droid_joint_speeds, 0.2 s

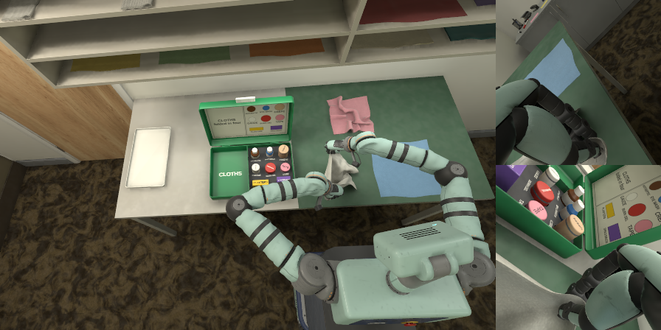R joints 97 35 -78 78 99 -50 11, 604 57 124, 14 1 -99, 41 91 7, 0, tips 13 29 103, 17 38 104, 4 36 104. L joints 84 69 -71 129 107 -55 9, 395 77 126, 0 0 -100, -12 99 0, 0, tips 13 -26 104, 17 -37 104, 3 -37 105. Torso joints 181. Base. Camera 94 363 1209, 40 5 -92, -3 -100 -7

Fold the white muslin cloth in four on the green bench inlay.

[0.15, -0.10, 0.12, -0.22, 0.16, -0.13, -0.18, 1.00, 0.000, 0.000, 0.000, 0.000, 0.000, 0.000, 0.000, 0.000, 0.000, 0.22, 0.11, 0.09, 0.01, 0.26, -0.11, 0.16, 1.00, 0.000, 0.000, 0.000, 0.000, 0.000, 0.000, 0.000, 0.000, 0.000, 0.000, 0.000, 0.000, 0.00]
